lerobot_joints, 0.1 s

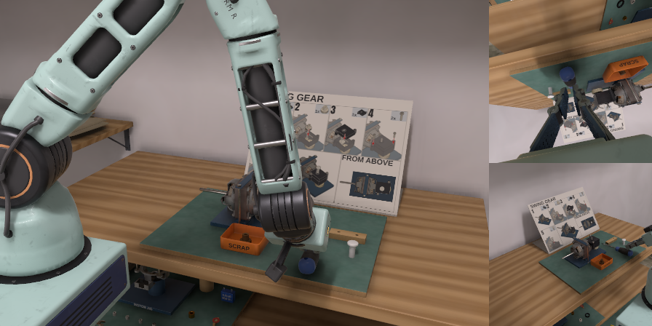R joints 71 38 0 130 100 48 15, 362 -337 75, 78 -1 -63, 1 100 0, 13. Torso joints 399. Base. Camera -453 -464 533, 90 29 -34, 30 -95 0
{"j1.pos": 71.4, "j2.pos": 38.1, "j3.pos": 0.3, "j4.pos": 130.4, "j5.pos": 100.0, "j6.pos": 48.1, "j7.pos": 14.5, "grip.pos": 10, "t1.pos": 399.3, "forward.pos": 0.0, "left.pos": 0.0, "turn_left.pos": 0.0}

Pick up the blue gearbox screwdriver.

{"j1.pos": 71.4, "j2.pos": 38.0, "j3.pos": 0.4, "j4.pos": 130.6, "j5.pos": 100.5, "j6.pos": 48.0, "j7.pos": 14.0, "grip.pos": 10, "t1.pos": 399.3, "forward.pos": -0.1, "left.pos": 0.1, "turn_left.pos": 0.0}
